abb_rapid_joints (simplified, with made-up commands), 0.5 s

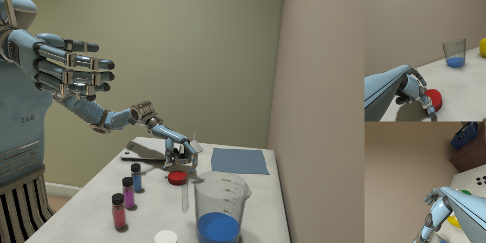R joints 113 71 -58 143 -133 93 3, 528 -35 1176, 56 82 -10, 80 -57 -20, 108, tips 16 23 126, 25 155 127, 7 155 127, -11 156 122, -28 156 103. L joints -5 45 20 131 -134 58 -141, 491 306 792, 14 -40 -91, -98 -19 -7, 41, tips 16 -44 128, 16 -132 127, 7 -69 82, -9 -63 71, -21 -61 63. Torso joints 251. Camera 897 -382 1224, -47 82 -32, 87 50 0
T_ROB_R: MoveAbsJ [112.5,70.8,-57.6,142.8,-133.0,92.9,2.6], v10, fine, tool0;
T_ROB_R: g_MoveTo 108.0;
T_ROB_R: Set_thumb [16.1,22.8,126.3];
T_ROB_R: Set_index [24.9,155.3,127.3];
T_ROB_R: Set_middle [6.5,155.1,127.3];
T_ROB_R: Set_ring [-11.4,155.8,122.5];
T_ROB_R: Set_little [-28.0,155.9,103.0];
T_ROB_L: MoveAbsJ [-4.8,45.3,19.6,131.2,-134.0,58.1,-140.8], v10, fine, tool0;
T_ROB_L: g_MoveTo 40.8;
T_ROB_L: Set_thumb [16.3,-43.5,127.8];
T_ROB_L: Set_index [16.3,-132.3,127.3];
T_ROB_L: Set_middle [7.0,-69.3,81.9];
T_ROB_L: Set_ring [-9.3,-63.4,71.4];
T_ROB_L: Set_little [-20.6,-60.6,63.0];
Set_torso [251.4];

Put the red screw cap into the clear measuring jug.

T_ROB_L: MoveAbsJ [-4.8,43.2,16.4,130.0,-137.2,56.0,-141.4], v50, fine, tool0;
T_ROB_L: g_MoveTo 36.8;
T_ROB_L: Set_thumb [16.4,-46.5,127.7];
T_ROB_L: Set_index [16.3,-132.0,127.3];
T_ROB_L: Set_middle [6.9,-69.1,82.3];
T_ROB_L: Set_ring [-9.2,-63.1,71.8];
T_ROB_L: Set_little [-20.4,-60.6,63.1];
